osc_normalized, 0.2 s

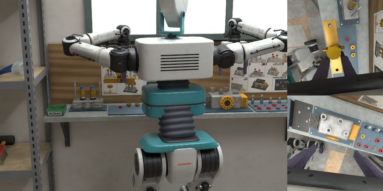R 311 -402 221, 0 0 -100, 0 -100 0, 128. L 410 173 188, 0 0 -100, 99 -13 1, 34. Base. Camera -1679 457 631, 95 -18 -25, -19 -98 -1

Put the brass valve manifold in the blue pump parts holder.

[0.000, 0.000, 0.000, 0.000, 0.000, 0.000, -1.00, -0.072, -0.097, -0.253, 0.000, 0.000, 0.000, 1.00, 0.000, 0.000, 0.000]
